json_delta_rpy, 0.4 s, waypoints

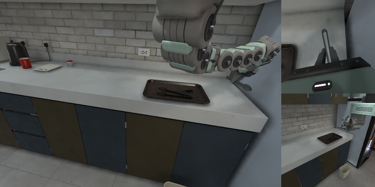R 720 -467 98, 52 11 -85, 22 -98 0, 20. Base. Camera -315 27 438, 87 17 -46, 21 -98 4

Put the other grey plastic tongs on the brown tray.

{"arm": {"position": {"x": -0.2, "y": -0.5, "z": 1.2}, "rotation": {"roll": 0.1, "pitch": 0.0, "yaw": 0.0}, "grip": 0.09}, "base": {"forward": -0.3, "left": 4.0, "turn_left": 0.0}}
